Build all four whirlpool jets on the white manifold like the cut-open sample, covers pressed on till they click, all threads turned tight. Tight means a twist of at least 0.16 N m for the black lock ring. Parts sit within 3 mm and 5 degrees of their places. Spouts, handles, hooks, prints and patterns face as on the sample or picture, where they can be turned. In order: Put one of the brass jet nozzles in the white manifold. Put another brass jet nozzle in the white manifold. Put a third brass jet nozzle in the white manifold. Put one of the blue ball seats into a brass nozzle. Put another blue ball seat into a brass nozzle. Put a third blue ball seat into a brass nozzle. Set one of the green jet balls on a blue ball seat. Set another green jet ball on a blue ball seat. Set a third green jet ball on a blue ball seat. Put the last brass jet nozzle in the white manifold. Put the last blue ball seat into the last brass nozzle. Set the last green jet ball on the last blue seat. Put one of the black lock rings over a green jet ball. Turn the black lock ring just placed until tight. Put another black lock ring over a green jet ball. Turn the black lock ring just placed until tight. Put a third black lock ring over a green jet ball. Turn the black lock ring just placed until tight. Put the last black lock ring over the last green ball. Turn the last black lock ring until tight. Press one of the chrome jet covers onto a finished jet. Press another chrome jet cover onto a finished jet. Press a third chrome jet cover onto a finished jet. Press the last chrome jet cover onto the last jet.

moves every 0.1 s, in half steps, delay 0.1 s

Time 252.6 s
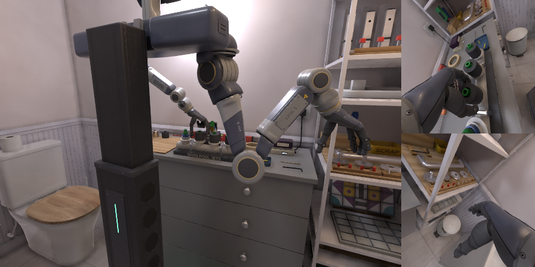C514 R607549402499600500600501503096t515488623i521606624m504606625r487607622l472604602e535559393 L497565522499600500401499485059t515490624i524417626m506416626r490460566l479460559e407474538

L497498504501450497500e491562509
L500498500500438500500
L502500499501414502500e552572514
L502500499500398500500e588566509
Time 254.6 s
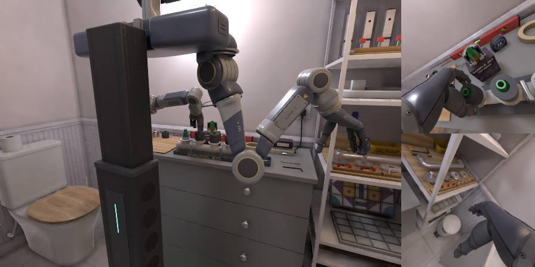C514 R606549402499600500600501503096t515488623i521606624m504606625r487607622l472604602e535558393 L497565523500600500495500400059t515490624i524417626m506416626r490460566l479460559e428530530

Le499562458
Lt500497500i500502500m500503500e499554458
L497500499500502500500t500495500i500505500m500505500
L497500499500504500500m500505500
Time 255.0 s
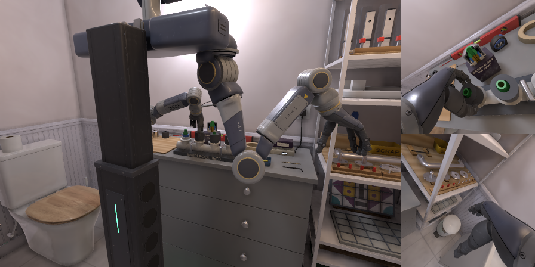C514 R606549402499600500600501503096t515488623i521606624m504606625r487607622l472604602e535559393 L497565523500600500494500400056t515489624i524418626m506418626r490460566l479460559e427539523

Lt500496500i500505500m500505500
L497498499500502500500t500496500i500505500m500505500
L497498499500506500500t500501500i500506500m500505500
L497500499501512497500t500499500i500502500m500501500
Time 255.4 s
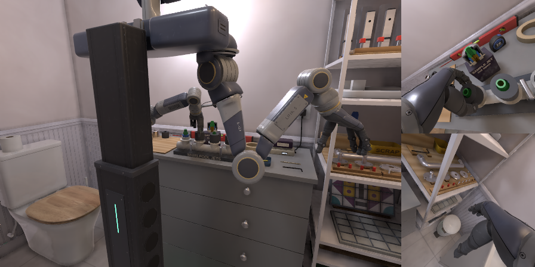C514 R606549402499600500600501503096t515488623i521606624m504606625r487607622l472604602e535558393 L497565523499600500492500400047t516486625i524424626m506423626r490460566l479460559e427540523

L497500499501532497500t500492499i499503499m500503499r500500499e465490511
L496498497500556500500t500486498i499505499m500505498r500500497l500500497
L496498497500580500500t500484498i499507499m500507498e415488505
L497498499500598500500r500500497
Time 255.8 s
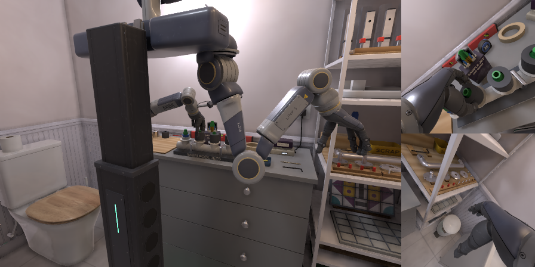C514 R606549402499600500600501503096t515488623i521606624m504606625r487607622l472604602e535559393 L497565523500600500460500408046t516485624i524424626m506424625r490460564l479460557e419538525

L497498499500606500500t500485498i499509499m500508498r500500497l501499498
L497500499500606500500r500500497l501499498e414446512
L497500499499600498500r500500497l500499498
L496500500497594499500
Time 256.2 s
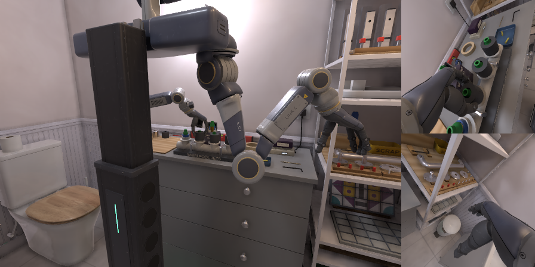C514 R606549402500600500600500503096t515488623i521606624m504606625r487607622l472604602e535558393 L497565523499600501404499473045t516484624i524425626m506424625r490460560l479459554e396527527

L496500500498590501500t499485498r500499497l500500498
L496500502500588500500
L496498502499590498500l500499498
L496500502499598498500r499499499
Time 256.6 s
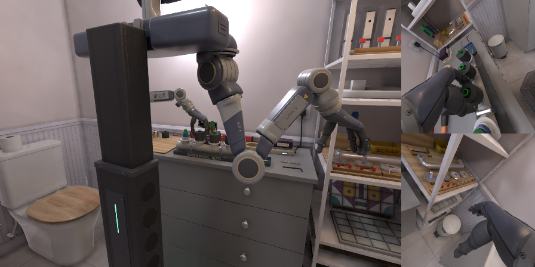C514 R606549402499600500600501503096t515488623i521606624m504606625r487607622l472604602e535559393 L497565523500600501408500540045t516484624i524424626m506424625r491459557l479459552e398520532

L498500501500606500500
L498500501501608502500
L498500501498604501500i499509498r500499499l500500499e599470524
L498500501498588501500
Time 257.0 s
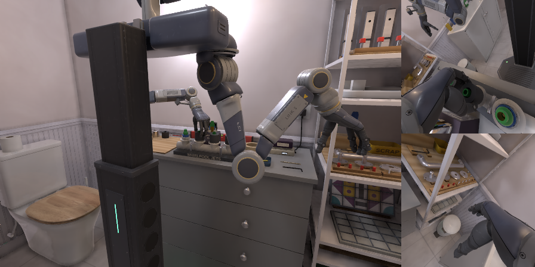C514 R606549402500600500600500503096t515488623i521606624m504606625r487607622l472604602e535559393 L497565523500600500464500593045t516484624i524424626m506424625r490458557l478458551e416516537

L498498501500566500500e568468510
L498498501501536502500
L498498501501512502500
hold
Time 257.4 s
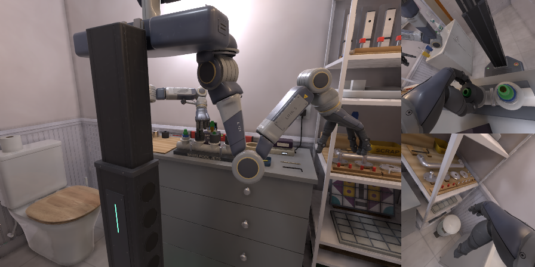C514 R606549402500600500600500503096t515488623i521606624m504606625r487607622l472604602e535558393 L497565523500600500495500600045t516484624i524424625m506424625r490458556l478458551e425512538

hold
L498498501500498500500t499493499i500505499m500504499
L498498501500494500500t501500500i500501500m500501500
Lt500502500i500499500m500499500
Lt500503500i499497500m500498500
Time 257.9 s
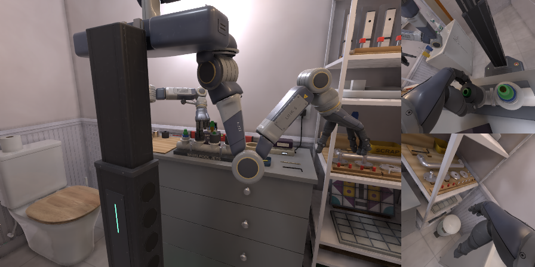C514 R606549402499600500600501503096t515488623i521606624m504606625r487607622l472604602e535558393 L497565523501600500493500600047t516485624i524423626m506423626r490458556l478458551e424512538

L498500501500494500500t500504500i499496500m500497500
L500500500500484500500t500505500i500494500m500495500r500501502l500501501
L497498499500462500500t499503500r500503503l501503503
L496498497500440500500i500498500r500501506l500501504e442512496
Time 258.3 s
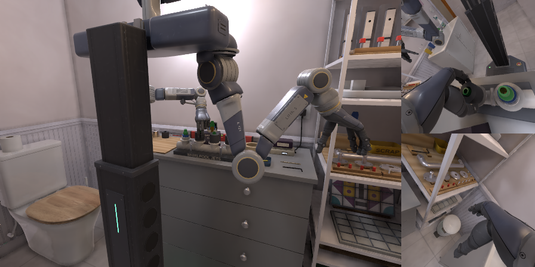C514 R607549402499600500600501503096t515488623i521606624m504606625r487607622l472604602e535558393 L498565523500600500483500599057t516489624i524417626m506418626r490459557l478459551e420514538

L496500497500418500500r500500504l501501503
L495498498500402500500r500500503l500499504e410516483
L496498500500398500500r500500502l501501504
L499498498499402498500r500500502l501501504e429500480
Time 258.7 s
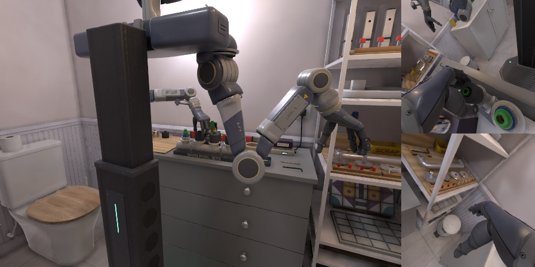C514 R606549402499600500600501503096t515488623i521606624m504606625r487607622l472604602e535559393 L497565523500600501433499574059t515490624i524416626m506417626r490460562l478460556e407516536

L500498496499408498500r500500502e447506480
L498500496500414500500r500500502l500500501
L499500498500416500500r500500502
L499498498500416500500
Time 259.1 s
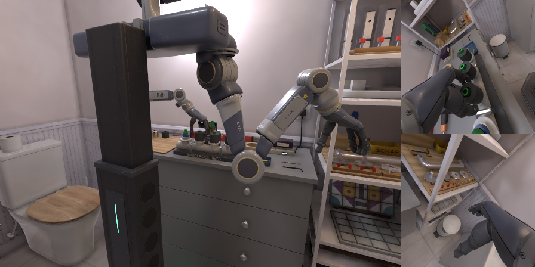C514 R606549402500600500600500503096t515488623i521606624m504606625r487607622l472604602e535558393 L497565523499600500400499505059t515490624i524416626m506417626r490460565l479461559e394518531

L498498501500414500500
L498500501500406500500
L500500500500396500500
L501498502500392500500
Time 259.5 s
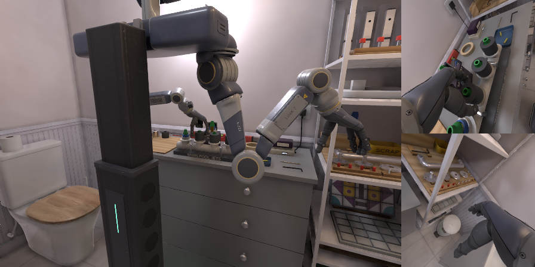C514 R606549402500600500600500503096t515488623i521606624m504606625r487607622l472604602e535558393 L497565523500600499420499440059t515490624i524416626m506417626r490460566l479461560e404530528

L498500501501392502500e615544489
L497502499501406502500
L497500499501426502500
L496500500501456502500
